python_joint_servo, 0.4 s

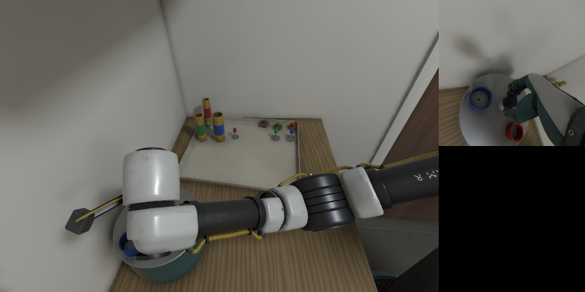R joints 52 37 70 -8 -104 63, 515 -607 909, 1 1 -100, 1 -100 -1, 24, tips 16 27 124, 24 66 125, 6 67 125, -10 41 57, -21 41 52. Torso joints 240. Base. Camera 520 -283 1325, -39 -63 -67, -80 59 -9
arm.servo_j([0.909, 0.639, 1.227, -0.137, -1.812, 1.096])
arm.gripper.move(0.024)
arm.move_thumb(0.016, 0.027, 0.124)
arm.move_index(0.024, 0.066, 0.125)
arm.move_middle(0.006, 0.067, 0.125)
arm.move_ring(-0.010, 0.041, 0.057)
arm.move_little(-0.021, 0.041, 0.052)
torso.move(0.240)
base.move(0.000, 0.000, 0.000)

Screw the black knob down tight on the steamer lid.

arm.servo_j([1.141, 0.532, 0.846, -0.400, -1.904, 1.453])
arm.gripper.move(0.010)
arm.move_thumb(0.015, 0.035, 0.122)
arm.move_index(0.023, 0.062, 0.124)
arm.move_middle(0.006, 0.063, 0.124)
arm.move_ring(-0.010, 0.042, 0.057)
arm.move_little(-0.021, 0.041, 0.051)
base.move(0.000, 0.000, 0.001)
